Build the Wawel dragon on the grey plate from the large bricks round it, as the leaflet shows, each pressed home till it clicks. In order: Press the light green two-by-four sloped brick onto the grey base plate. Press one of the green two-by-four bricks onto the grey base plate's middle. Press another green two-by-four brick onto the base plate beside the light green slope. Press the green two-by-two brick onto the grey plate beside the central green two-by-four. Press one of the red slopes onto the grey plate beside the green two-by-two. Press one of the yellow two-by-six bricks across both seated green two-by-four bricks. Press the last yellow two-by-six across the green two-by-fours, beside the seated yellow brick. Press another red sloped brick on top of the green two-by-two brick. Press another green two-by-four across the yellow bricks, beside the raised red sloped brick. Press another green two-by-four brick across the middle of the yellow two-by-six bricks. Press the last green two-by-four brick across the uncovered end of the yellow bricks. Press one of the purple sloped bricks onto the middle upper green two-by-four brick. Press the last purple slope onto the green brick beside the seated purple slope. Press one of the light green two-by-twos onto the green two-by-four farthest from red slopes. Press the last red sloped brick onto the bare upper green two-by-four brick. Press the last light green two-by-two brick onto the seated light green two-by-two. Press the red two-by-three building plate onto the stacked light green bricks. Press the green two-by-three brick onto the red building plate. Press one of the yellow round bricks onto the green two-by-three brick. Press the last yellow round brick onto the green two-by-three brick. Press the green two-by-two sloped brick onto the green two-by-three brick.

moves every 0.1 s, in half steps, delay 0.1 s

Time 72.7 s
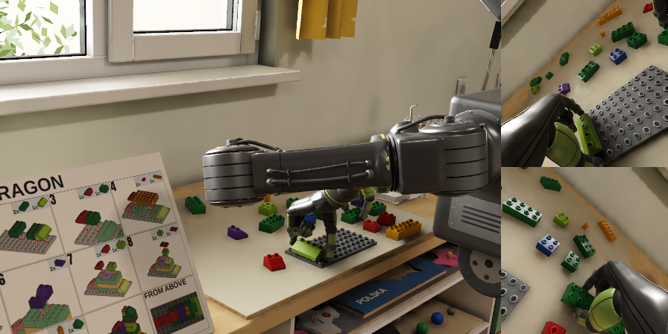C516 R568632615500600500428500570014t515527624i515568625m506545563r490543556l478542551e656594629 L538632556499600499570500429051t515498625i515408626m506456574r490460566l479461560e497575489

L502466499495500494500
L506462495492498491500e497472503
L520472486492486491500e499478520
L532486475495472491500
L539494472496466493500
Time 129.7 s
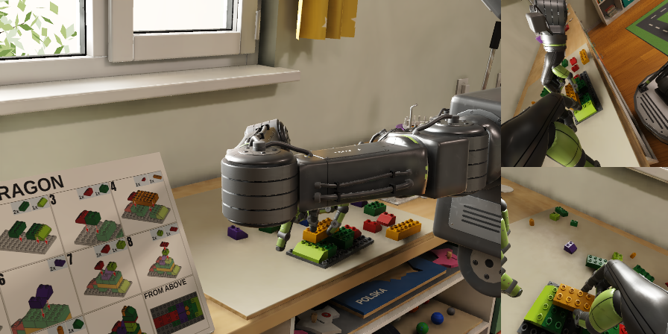C516 R543625571476594476425498566016t514525624i515566625m506545563r490543556l478542551e622584626 L528617535500600500442500418071t515512623i515395624m507456574r490460566l478461560e505563443

hold
hold
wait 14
R502496499
R502490499500502500500
R503490500500510500500
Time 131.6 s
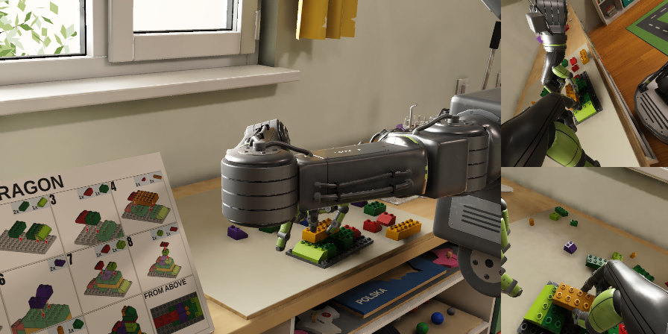C516 R543624571477594476425498566016t516525624i516566625m506545563r490543556l478542551e621584626 L528617535500600500442500418071t515512623i515395624m507456574r490460566l478461560e505563443

R506492500500516500500
R507498499500512500500
R504504499
R503506500
R501506502
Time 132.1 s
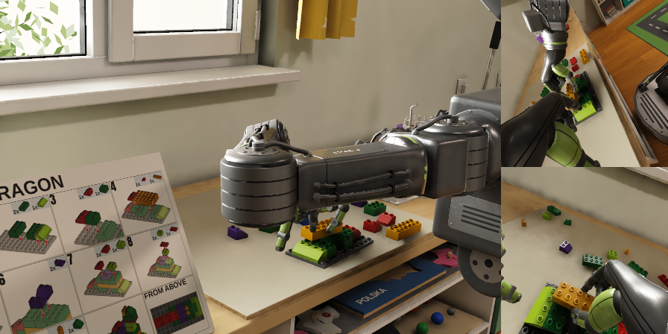C516 R544624570475594478431498572016t517525624i515566625m506545563r490543556l478542551e620585624 L528617535500600500442500418071t515512623i515395624m507456574r490460566l478461560e505563443

R501506502
R503506500
Rt500518496
R503504500
hold
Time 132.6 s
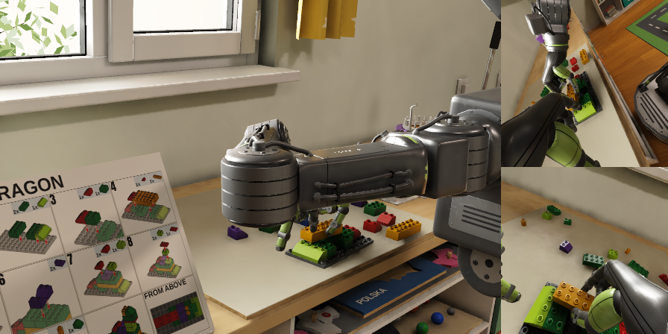C516 R543625570474594478431498572016t516525624i515566625m506545563r490543556l478542551e620586624 L528617535500600500442500419071t515512623i515395624m507456574r490460566l478461560e505563443

hold
hold
hold
hold
hold
hold
hold
hold
hold
Rt499517495
hold
hold
hold
hold
hold
hold
hold
hold
hold
hold
hold
hold
Rt498517496
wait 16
Rt497518495
hold
hold
R503498500
R504492502500498500500
R503490503500486500500
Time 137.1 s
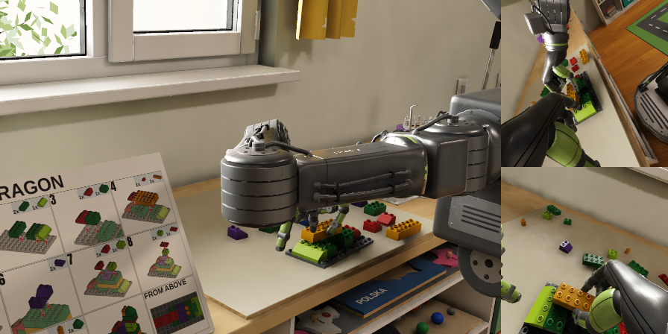C516 R544624570475594478431498572015t513525624i515566625m506545563r490543556l478542551e620586624 L528617535500600500442500418071t515512623i515395624m507456574r490460566l478461560e505563443

R501492504501474502500t503517496i503482495e523480517
R501500504501480502500
R501506502
R502506499
R502504499
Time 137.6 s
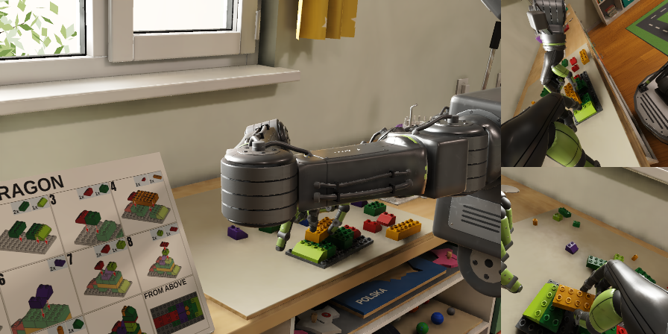C516 R543624571477594476422497563015t512525624i517566626m506545563r490543556l478542551e623584627 L528617535500600500442500419071t515512623i515395624m507456574r490460566l478461560e505563443

R503508500
R504510499t504517496i501482494
R504508499
hold
R503506500
R503506500500500500500t505517496
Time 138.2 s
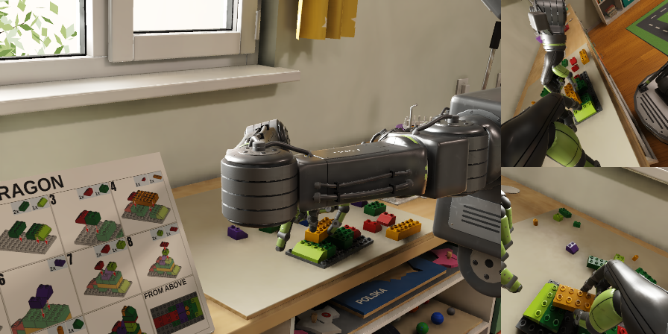C516 R543625571477594476422497562015t513525624i516566626m506545563r490543556l478542551e624584627 L528617535500600500442500418071t515512623i515395624m507456574r490460566l478461560e505563443

hold
hold
hold
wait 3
Rt506517496
hold
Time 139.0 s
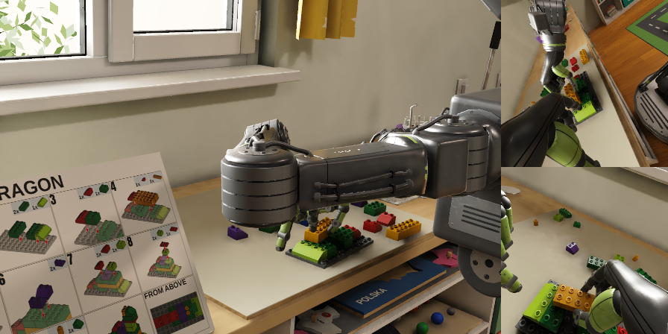C516 R543625571477594476422497562015t513525624i516566626m506545563r490543556l478542551e624584627 L528617535500600500442500419071t515512623i515395624m507456574r490460566l478461560e505563443

hold
R504506499
hold
hold
hold
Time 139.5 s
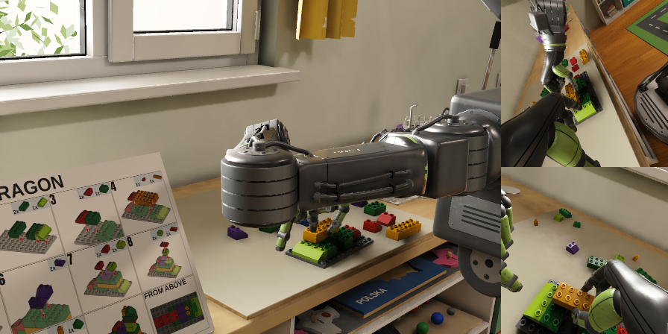C516 R543625571477594476422497562016t516525624i515565626m506545563r490543556l478542551e624584627 L528617535500600500442500418071t515512623i515395624m507456574r490460566l478461560e505563443

hold
hold
hold
Rt502518496i502483495
hold
hold
hold
hold
hold
hold
hold
hold
hold
hold
hold
hold
hold
hold
Rt501517495
hold
hold
hold
hold
hold
hold
hold
hold
hold
hold
hold
hold
hold
hold
hold
hold
hold
hold
hold
hold
hold
hold
hold
hold
hold
hold
Rt500517496i503482494
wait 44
R503500500
R503496500
R503494500
R503492500
hold
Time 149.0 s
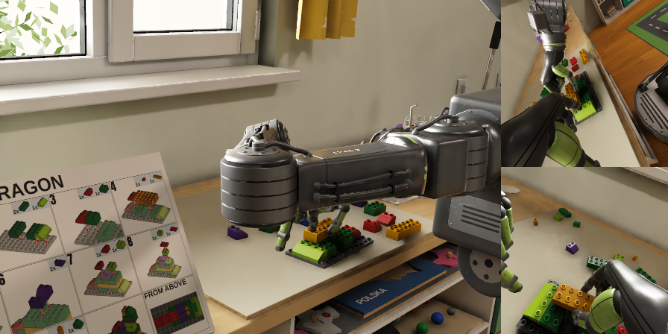C516 R543624571477594476422497562016t514524624i515565625m506545563r490543556l478542551e624584627 L528617535500600500442500418071t515512623i515395624m507456574r490460566l478461560e505563443

hold
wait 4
Rt503518496
hold
hold
hold
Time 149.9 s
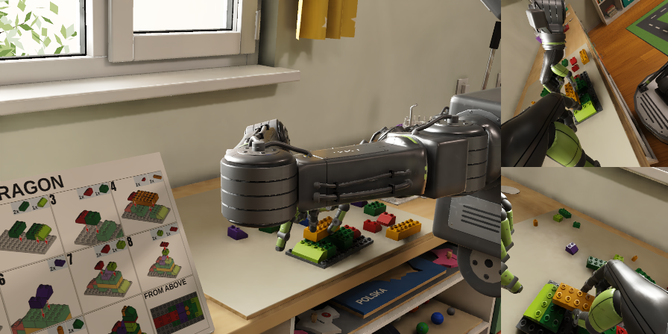C516 R544624571477594476422497562016t515524624i515565625m506545563r490543556l478542551e624584627 L528617535500600500442500418071t515512623i515395624m507456574r490460566l478461560e505563443

hold
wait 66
Rt503519495i502483495
hold
hold
hold
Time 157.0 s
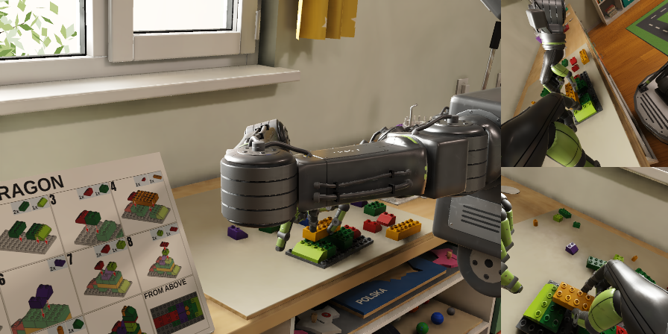C516 R544624571477594476422497562016t516525624i515566625m506545563r490543556l478542551e624584627 L528617535500600500442500418071t515512623i515395624m507456574r490460566l478461560e505563443

hold
hold
hold
Rt501518495
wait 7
Rt500518495
hold
hold
R502496499500502500500
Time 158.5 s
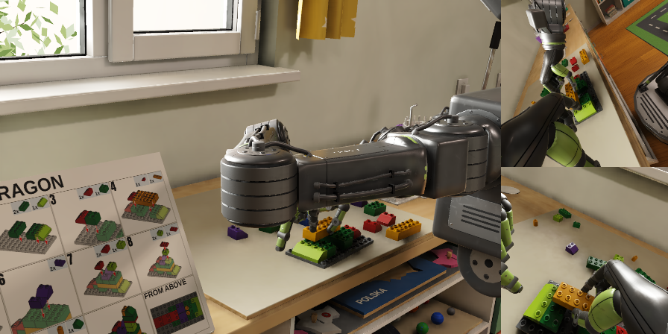C516 R544624571477594476422497562016t515525624i515566626m506545563r490543556l478542551e624584627 L528617535500600500442500418071t515512623i515395624m507456574r490460566l478461560e505563443

R503494497498504501500
R503496500
R503500500
R503502500
R502502499
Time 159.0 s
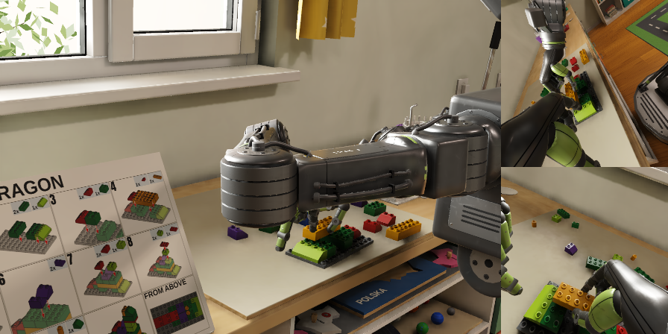C516 R544624571476594475423497564016t515525624i515566626m506545563r490543556l478542551e623584627 L528617535500600500442500418071t515512623i515395624m507456574r490460566l478461560e505563443

hold
hold
R503498500
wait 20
Rt500517495i503482494
hold
hold
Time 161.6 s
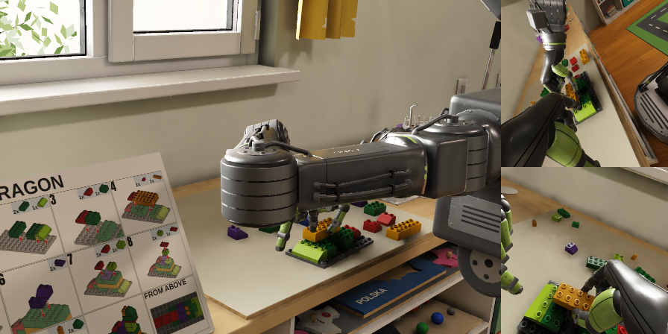C516 R543624571476594475423497564016t515525624i515566626m506545563r490543556l478542551e623584626 L528617535500600500442500418071t515512623i515395624m507456574r490460566l478461560e505563443

hold
hold
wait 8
Rt503518496i503483495
hold
hold
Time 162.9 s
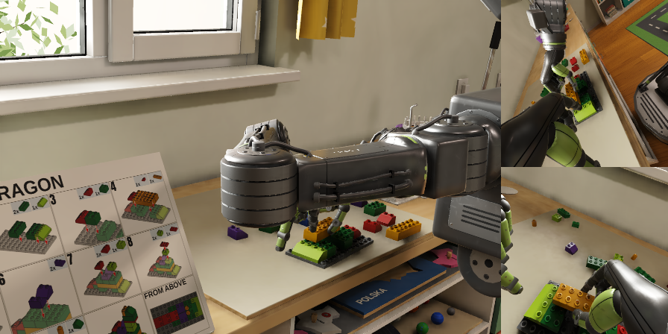C516 R543624571476594475423497564016t514524624i515565625m506545563r490543556l478542551e623584626 L528617535500600500442500418071t515512623i515395624m507456574r490460566l478461560e505563443

hold
hold
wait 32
Rt503518495
hold
hold
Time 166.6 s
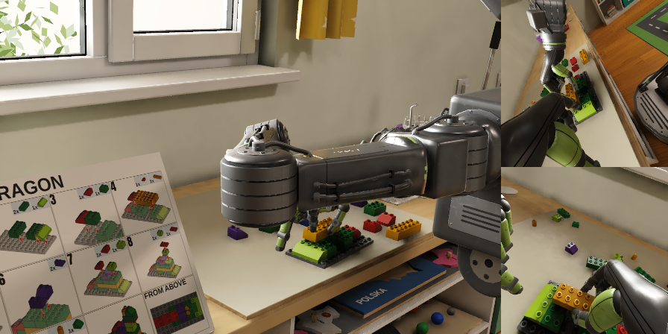C516 R543624571476594475423497564016t515525624i516566626m506545563r490543556l478542551e623584626 L528617535500600500442500418071t515512623i515395624m507456574r490460566l478461560e505563443

hold
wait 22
Rt500518495
Rt500517496i502483495
Rt501515496i502485495
Rt501514497
